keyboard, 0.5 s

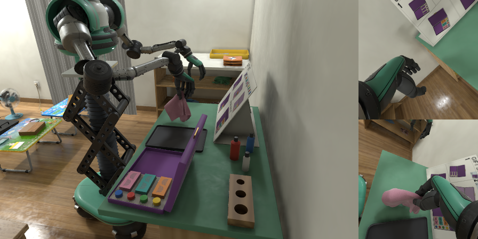R 5 420 1101, -4 100 -8, 61 8 79, 0, tips 14 35 125, 22 49 125, 5 50 126, -12 47 122, -28 57 108. L 93 432 1453, -1 100 2, -92 -2 40, 51, tips 14 -13 124, 21 -79 126, 4 -79 125, -12 -80 121, -27 -82 109. Base. Camera 1358, -1 45 90, 100 2 0

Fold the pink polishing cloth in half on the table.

R> d29 f49 w41 k5 j2
